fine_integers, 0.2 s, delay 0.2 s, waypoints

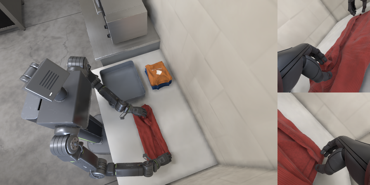R 566 -261 29, 25 11 -96, 86 42 28, 30, tips 13 18 105, 17 60 106, 3 60 105, -10 61 102, -23 62 92. L 414 29 42, 37 -7 -93, -91 19 -37, 29, tips 13 -19 104, 18 -60 105, 4 -60 105, -10 -60 102, -23 -62 92. Base. Camera 441 -277 1208, -4 40 -92, 100 -1 -5
56550,-26150,2906,15763,25124,3464,2965,1274,1799,10452,1750,6016,10561,336,6032,10541,-1016,6090,10248,-2275,6237,9180,41358,2896,4153,-18098,22244,-4261,2896,1266,-1854,10416,1771,-6021,10531,364,-5999,10501,-1047,-6047,10205,-2321,-6216,9158,0,0,0

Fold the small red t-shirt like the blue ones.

54037,-27116,3906,15973,25449,2853,3008,1269,1774,10453,1746,6010,10563,338,6098,10533,-1013,6096,10244,-2302,6190,9190,38359,2937,5153,-18700,23045,-2812,2867,1261,-1872,10414,1772,-6084,10500,346,-6044,10489,-1011,-6069,10194,-2346,-6216,9179,3,-10,-2
